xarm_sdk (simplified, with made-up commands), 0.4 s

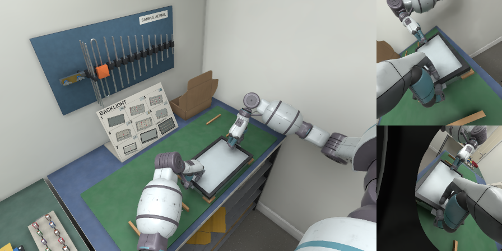R 576 -351 900, -1 1 -100, -1 100 1, 9, tips 24 37 133, 26 79 135, 9 54 92. L 577 -21 893, 0 -1 -100, 0 100 -1, 8, tips 24 -38 132, 26 -77 135, 9 -55 79. Base. Camera 162 448 1783, 52 -54 -65, -71 -70 1
right.set_servo_cartesian([575.7, -351.4, 899.6, 179.7, -0.4, -179.7])
right.set_gripper_position(65)
right.move_thumb(23.9, 36.9, 132.9)
right.move_index(26.1, 78.9, 134.9)
right.move_middle(8.8, 53.9, 92.3)
left.set_servo_cartesian([576.7, -21.3, 892.8, -179.5, -0.1, 179.8])
left.set_gripper_position(57)
left.move_thumb(24.2, -37.6, 132.3)
left.move_index(26.4, -76.7, 135.1)
left.move_middle(8.8, -55.2, 79.1)
base.move(0.0, 0.0, 0.0)

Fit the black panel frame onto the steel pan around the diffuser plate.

right.set_servo_cartesian([558.6, -351.5, 947.9, 179.7, -0.3, -179.7])
right.set_gripper_position(64)
right.move_thumb(24.1, 36.6, 133.0)
right.move_index(25.8, 79.4, 135.0)
right.move_middle(8.8, 54.0, 92.5)
left.set_servo_cartesian([559.4, -10.5, 941.1, -179.5, 0.0, 179.8])
left.set_gripper_position(58)
left.move_thumb(24.2, -37.6, 133.3)
left.move_index(26.4, -78.7, 135.2)
left.move_middle(8.8, -52.9, 88.7)
base.move(0.0, -0.1, 0.0)
